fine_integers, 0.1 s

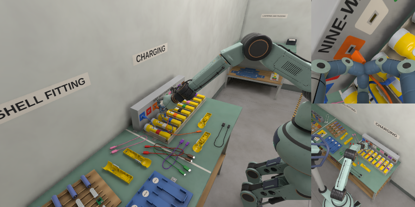R 692 220 102, 72 -4 -70, -70 -10 -71, 0, tips 0 -5 131, 7 5 133, -8 5 133. Base. Camera 199 924 679, 51 -68 -53, -81 -58 -4
69151,21987,10194,-18421,17061,-8244,0,0,-541,13082,732,503,13252,-799,452,13266,0,0,0

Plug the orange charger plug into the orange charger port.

70110,21883,10188,-18396,17058,-8262,0,0,111,12622,-543,-288,12205,537,-300,12198,0,0,0
